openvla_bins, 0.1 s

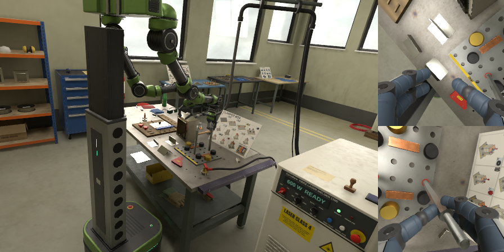R 178 23 1808, 9 82 57, 60 -50 62, 5, tips 0 -12 144, 12 8 146, -12 13 146. L -42 -74 1784, -38 84 39, 90 43 -4, 30, tips 0 24 146, 12 -23 147, -12 -23 147. Base. Camera 1617, 10 -93 -36

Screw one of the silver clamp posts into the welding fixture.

128 128 129 124 166 144 0 128 128 128 128 128 128 128 128 128 128 128 128 128 128 128 61 128 128 128 128 128 128 128 128 128 128 128 128
